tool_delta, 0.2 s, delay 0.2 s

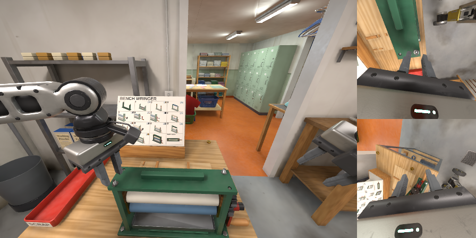R 336 233 211, 2 91 43, 47 37 -80, 48. L -173 262 221, 0 100 1, -42 1 -91, 28. Base. Head 2 25. Camera 536, 0 42 91, 100 0 0

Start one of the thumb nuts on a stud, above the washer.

R465459597477484483499 L437527448528488500500 B500500500
